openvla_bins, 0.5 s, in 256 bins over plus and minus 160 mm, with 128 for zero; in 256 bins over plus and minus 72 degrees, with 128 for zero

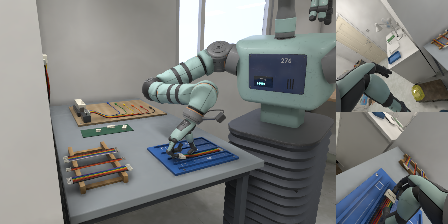R 41 138 722, 6 96 28, -89 18 -42, 22, tips 13 11 90, 15 55 87, 6 36 62. L 292 -177 455, 0 97 25, 68 -19 71, 81, tips 13 10 103, 18 -89 104, 3 -90 105. Base. Camera 330, 0 -97 -25

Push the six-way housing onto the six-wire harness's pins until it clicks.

107 129 116 120 124 145 86 127 127 129 125 144 135 128 128 128 128 129 127 128 128 128 255 128 128 128 128 128 128 128 128 128 128 128 128
